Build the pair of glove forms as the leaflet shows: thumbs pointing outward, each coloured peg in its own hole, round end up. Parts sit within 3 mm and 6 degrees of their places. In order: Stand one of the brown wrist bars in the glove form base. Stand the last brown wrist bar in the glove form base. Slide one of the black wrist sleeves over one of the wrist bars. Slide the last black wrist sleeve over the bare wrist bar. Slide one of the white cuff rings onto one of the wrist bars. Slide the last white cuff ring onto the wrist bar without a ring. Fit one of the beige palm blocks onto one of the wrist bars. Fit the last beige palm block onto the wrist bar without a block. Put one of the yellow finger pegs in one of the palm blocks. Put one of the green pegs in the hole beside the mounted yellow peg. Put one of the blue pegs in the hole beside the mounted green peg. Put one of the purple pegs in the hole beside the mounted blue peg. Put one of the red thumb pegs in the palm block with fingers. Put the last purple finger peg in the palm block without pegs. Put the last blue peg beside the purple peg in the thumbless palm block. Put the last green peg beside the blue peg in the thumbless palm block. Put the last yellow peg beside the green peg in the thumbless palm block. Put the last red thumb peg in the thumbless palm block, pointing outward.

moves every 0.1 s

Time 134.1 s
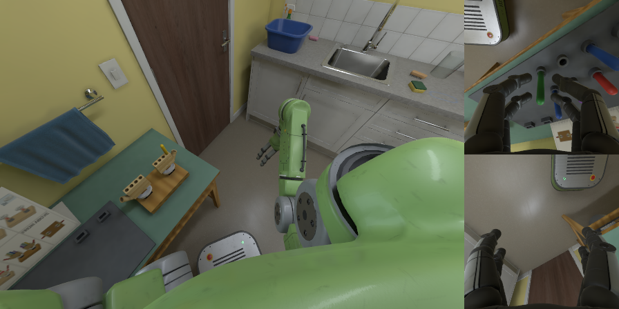C557 R545648343500600500406500465126t518426647i518574647m482574647r482426647e539613272 L362678202491597523407500462031t519524647i518476647m482476647r482524647e437628221

L501500499500500500500
hold
hold
Lm500508500r500492500
Lm500507501r500493501
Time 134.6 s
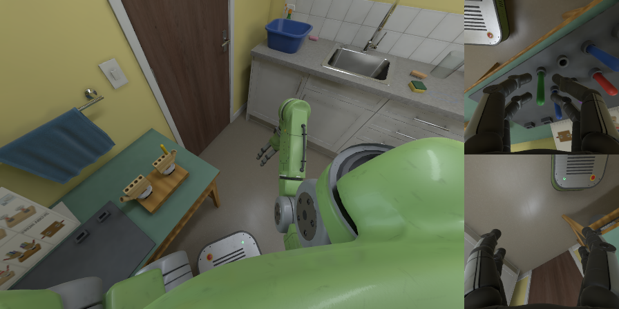C557 R545648343500600500406500465126t518426647i518574647m482574647r482426647e539613272 L363678202491597523407500463031t519524647i518476647m482477647r482523647e437628221

Lm500507501r500493501
Lm500508500r500492500
hold
hold
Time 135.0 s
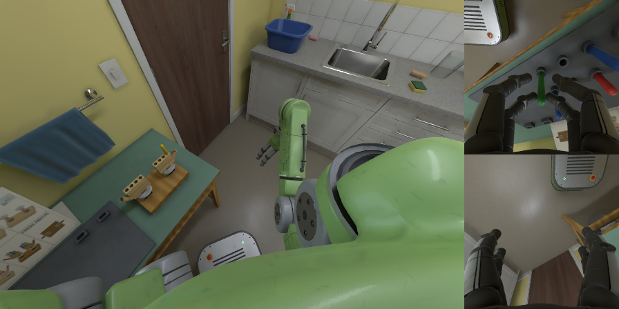C557 R545648343500600500406500465126t518426647i518574647m482574647r482426647e539613272 L363678202491597523407500463031t519524647i518476647m482486648r482514648e437628221

Lm500505498r500495498
Lm500508497r500493497
Lm500510496r500490496
Lm500511496r500489496
Lm500513495r500487495
hold
L500498500
